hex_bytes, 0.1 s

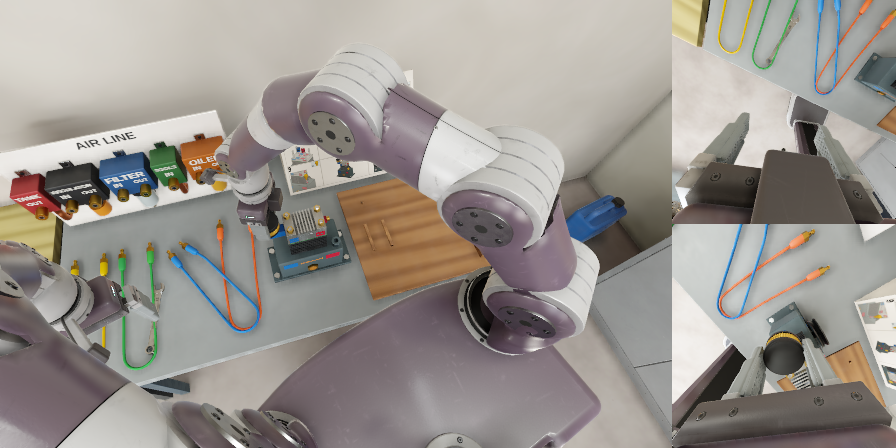R -146 679 375, 0 100 0, 10 0 99, 51. L -339 585 132, 0 100 0, 85 0 52, 94. Base. Camera 906, 0 88 48, 100 0 0

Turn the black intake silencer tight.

8008008008008008074B4800800800800800800000800800800
